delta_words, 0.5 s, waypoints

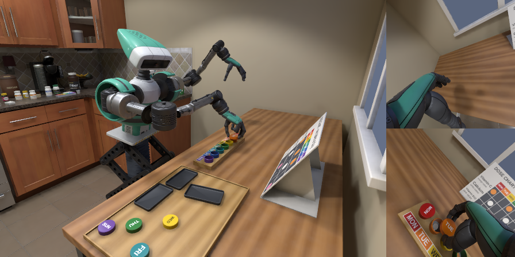R 209 399 1000, 0 100 0, 97 0 -24, 38, tips 15 21 124, 24 73 125, 7 75 125, -10 42 56, -22 41 51. L 258 155 1334, 1 100 0, -100 1 1, 96, tips 15 12 123, 21 -106 124, 4 -106 125, -13 -107 122, -28 -104 102. Base. Camera 464, 0 34 94, 100 0 0

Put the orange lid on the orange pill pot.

R right 2 down 9 away 23 close 14t500513497i499494499m500492498r500500500l500500500 L right 0
